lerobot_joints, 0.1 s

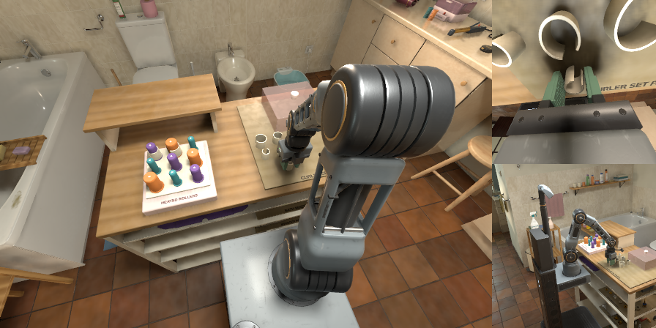R joints 15 11 130 1 39 -17, 383 -83 37, 0 1 -100, 3 -100 -1, 34. Torso joints 443. Base. Camera 11 152 620, 56 -12 -82, -20 -98 0
{"j1.pos": 14.6, "j2.pos": 11.3, "j3.pos": 130.3, "j4.pos": 0.7, "j5.pos": 38.5, "j6.pos": -16.6, "grip.pos": 36, "t1.pos": 442.9, "forward.pos": 0.0, "left.pos": 0.0, "turn_left.pos": 0.0}

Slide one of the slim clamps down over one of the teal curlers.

{"j1.pos": 14.6, "j2.pos": 11.3, "j3.pos": 130.3, "j4.pos": 0.7, "j5.pos": 38.5, "j6.pos": -16.7, "grip.pos": 1, "t1.pos": 442.9, "forward.pos": 0.1, "left.pos": 0.0, "turn_left.pos": 0.0}
